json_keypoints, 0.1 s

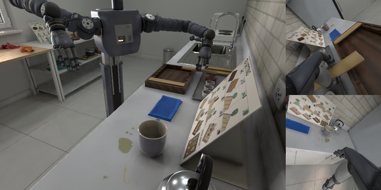R 388 -412 1125, 0 0 -100, 100 0 0, 96, tips 15 -12 123, 21 106 124, 4 106 125, -13 107 122, -28 104 102. L 482 328 980, 4 -7 -100, -50 86 -8, 37, tips 15 -21 124, 23 -73 125, 6 -73 125, -10 -43 56, -22 -42 51. Base. Camera 1137 -576 1364, -71 51 -48, 58 82 0
{"right": {"points": [388.3, -411.6, 1244.6, 330.2, -411.6, 1124.6, 446.2, -411.6, 1124.6], "thumb": [14.9, -12.0, 123.1], "index": [21.1, 105.6, 124.2], "middle": [3.9, 106.3, 125.3], "ring": [-12.5, 106.7, 121.6], "little": [-28.2, 104.4, 102.2]}, "left": {"points": [478.1, 335.6, 1099.2, 468.1, 352.0, 977.4, 496.7, 303.3, 981.7], "thumb": [15.4, -21.4, 124.1], "index": [23.4, -73.1, 125.1], "middle": [6.0, -73.0, 124.8], "ring": [-10.0, -43.3, 55.6], "little": [-21.9, -41.6, 50.6]}, "base": [0.0, 0.0, 0.000]}

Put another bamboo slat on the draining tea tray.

{"left": {"points": [459.4, 278.9, 1100.5, 455.2, 284.9, 978.9, 476.5, 248.7, 983.7], "thumb": [17.2, -41.5, 119.0], "index": [22.5, -62.5, 123.1], "middle": [5.6, -62.6, 121.9], "ring": [-10.4, -42.9, 55.6], "little": [-21.5, -41.7, 50.4]}, "base": [0.2, 0.0, -0.001]}
